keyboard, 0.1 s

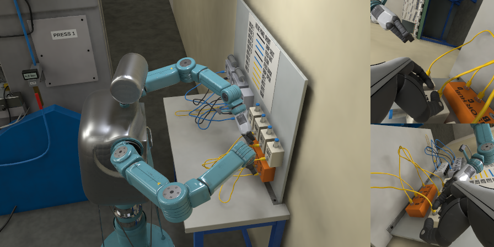R 239 980 989, 49 87 7, -14 0 99, 12, tips 17 28 106, 18 66 107, 6 43 74. L 268 1007 1180, 50 87 3, -7 0 100, 4, tips 19 -34 106, 18 -60 108, 6 -45 63. Base. Camera 1245, -1 61 79, 100 2 0

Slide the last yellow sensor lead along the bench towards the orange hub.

L> a12 r1 w20 z8 middle 0 1 2
